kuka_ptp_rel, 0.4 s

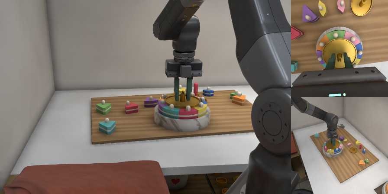R joints 29 42 87 0 51 20, 465 -297 92, 0 0 -100, -75 -66 0, 26. Torso joints 445. Base. Camera -46 599 462, 56 -76 -34, -80 -59 0

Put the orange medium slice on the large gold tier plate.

PTP_REL {A1 0.14, A2 -1.98, A3 -0.77, A4 0.01, A5 2.75, A6 -0.14}
